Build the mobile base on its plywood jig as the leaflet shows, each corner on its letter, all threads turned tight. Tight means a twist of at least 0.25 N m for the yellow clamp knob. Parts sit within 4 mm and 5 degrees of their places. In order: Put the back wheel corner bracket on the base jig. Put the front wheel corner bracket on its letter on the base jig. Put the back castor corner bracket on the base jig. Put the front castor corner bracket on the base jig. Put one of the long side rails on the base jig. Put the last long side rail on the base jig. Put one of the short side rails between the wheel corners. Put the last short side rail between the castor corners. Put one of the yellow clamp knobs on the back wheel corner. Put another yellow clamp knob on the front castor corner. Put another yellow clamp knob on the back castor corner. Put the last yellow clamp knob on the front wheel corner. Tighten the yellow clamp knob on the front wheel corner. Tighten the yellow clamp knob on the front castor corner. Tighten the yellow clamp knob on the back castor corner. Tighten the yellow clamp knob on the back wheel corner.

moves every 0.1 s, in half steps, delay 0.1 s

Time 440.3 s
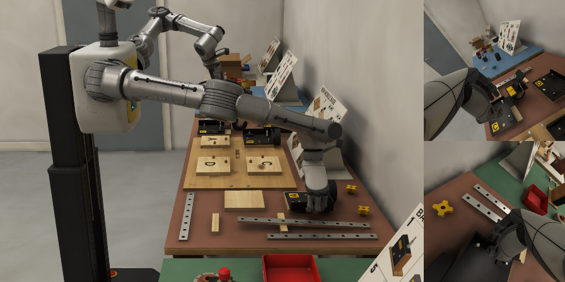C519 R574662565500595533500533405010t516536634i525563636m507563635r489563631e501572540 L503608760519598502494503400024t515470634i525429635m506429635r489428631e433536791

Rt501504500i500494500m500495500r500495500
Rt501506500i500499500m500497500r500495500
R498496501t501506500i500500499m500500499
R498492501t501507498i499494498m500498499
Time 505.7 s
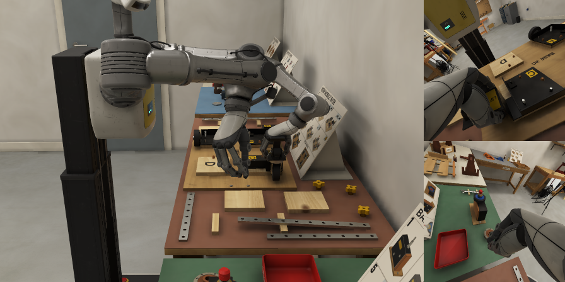C519 R514608507527596495436515425000t518545634i526555636m506556634r489555631e451537481 L551647635498599515600502500037t514478633i524421635m507429635r489424631e530568686

L497490497t499473493
L499490498t499473493
L499490502502500499500t499473493
L497492505t499473493
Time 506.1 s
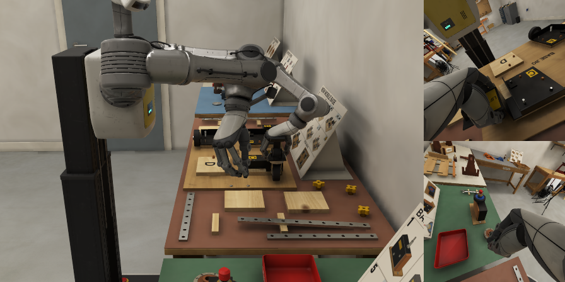C519 R514608507528596495436515425000t518545634i526555636m506556634r489555631e451537481 L551647634498599516600502499037t514478633i524421635m507429635r489424631e530569685

Lt499473493
Lt499473493
L497490503t499473493
Lt499473493
Lt499473493
Lt499473493m499510496
Lt499473493i501512498
Lt499473493
L497500503501500498500t499481496i501509499m500507498r500502500
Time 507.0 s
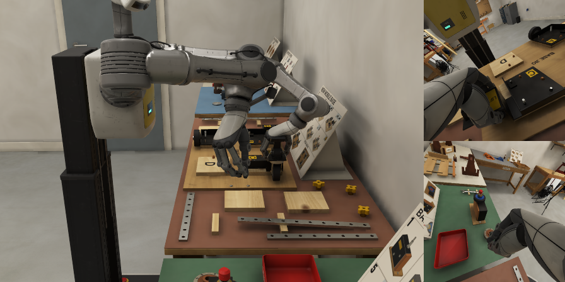C519 R514608507528596495436515425000t518545634i526555636m506556634r489555631e451537481 L551647635498599515600502500037t514478633i524421635m506429634r489424631e530569685

Lt499494499i500503500m500502500r500501500
Lt500501500i500499500m500499500r500499500
hold
Li500498500m500499500r500499500
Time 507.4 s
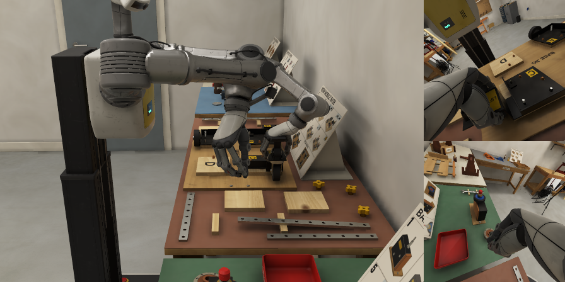C519 R514608507528596495436515425000t518545634i526555636m506556634r489555631e452537481 L551647635498599515600502500041t513481633i524420635m506428635r489423631e530569686

Lt500499500m500499500r500498500
Lt500502500i500496500m500497500r500496500
Lt499506500i501491500m500490500r500491500
Lt498511500i502485500m500484500r500488500
Lt498512500i502481500m500483500r500487500
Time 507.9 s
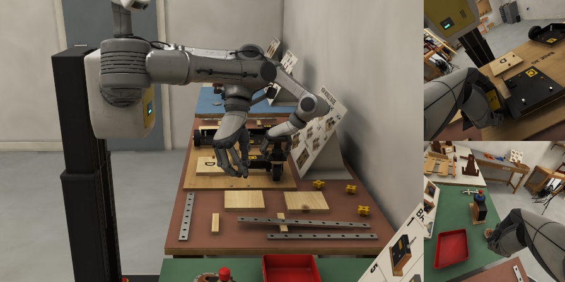C519 R514608507528596495436515425000t518545634i526555636m506556634r489555631e452537481 L551647635498599515600502500047t513483633i523417635m506424635r489419631e530569685

Lt498511500i501486500m500485500r500488500
Lt499508500m500488500r500490500
Lt499504500i500499500
Lt500501500i500502500
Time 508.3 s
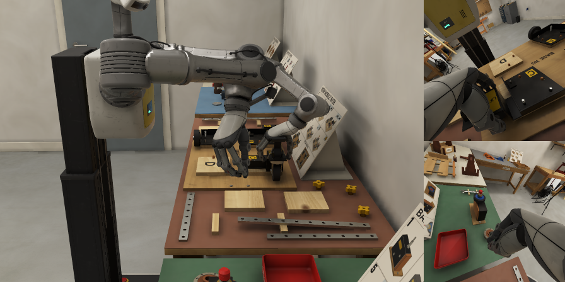C519 R514608507528596495436515425000t518545634i526555636m506556634r489555631e452537481 L551647635498599516600502500082t511498633i525398635m506402635r489402631e530569685

L497494503
L497486505
L499472509
L498456513
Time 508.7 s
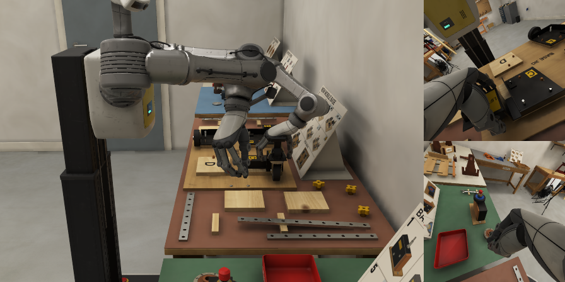C519 R514608507528596495436515425000t518545634i526555636m506556634r489555631e452537481 L551646635499599516600501500082t511498633i525399635m506400635r489400631e530568686

L497444518
L497450518
L498464513
L498480507
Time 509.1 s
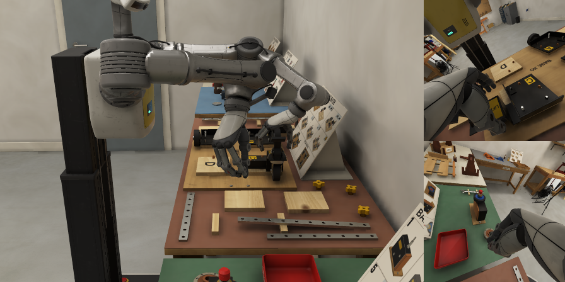C519 R514608507528596495436515425000t518545634i526555636m506556634r489555631e452537481 L551637638499599516600501500082t511498633i525400635m506400635r489400631e530562690

hold
hold
hold
hold
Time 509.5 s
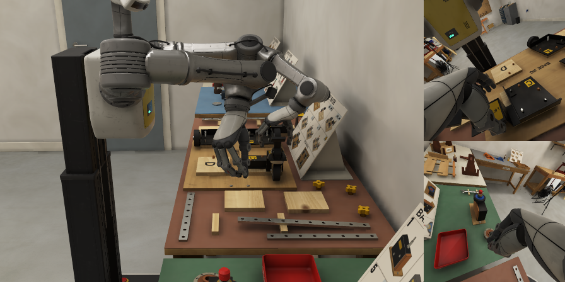C519 R514608507528596495436515425000t518545634i526555636m506556634r489555631e452537481 L551634638499599516600501500082t511498633i525400635m506400635r489400631e530560690

hold
hold
L499500502
hold
L499500502
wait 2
